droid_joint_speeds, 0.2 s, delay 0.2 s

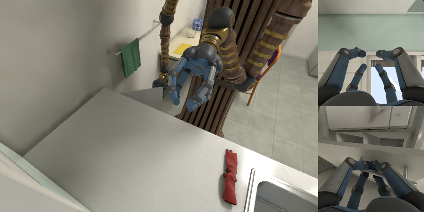R joints -53 -44 3 57 37 53 38, 204 -354 732, 86 28 -42, 50 -58 64, 3, tips 0 -15 175, 6 -3 178, 0 8 180, -7 -3 179. L joints -21 7 -8 141 -30 -93 -26, 632 109 1359, 86 12 -50, -45 65 -61, 48, tips 0 34 179, 34 0 179, 0 -34 179, -33 0 179. Torso joints 637. Camera 936 250 1701, -53 -40 -75, -61 79 0

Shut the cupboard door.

[0.12, 0.08, 0.02, 0.15, 0.03, -0.19, -0.15, 1.00, 0.000, 0.000, 0.000, 0.000, 0.000, 0.000, 0.000, 0.000, 0.000, 0.000, 0.000, 0.000, 0.00, 0.00, 0.00, 0.00, 0.00, 0.00, 0.00, 0.76, 0.000, 0.000, 0.000, 0.000, 0.000, 0.000, 0.000, 0.000, 0.000, 0.000, 0.000, 0.000, 0.000]
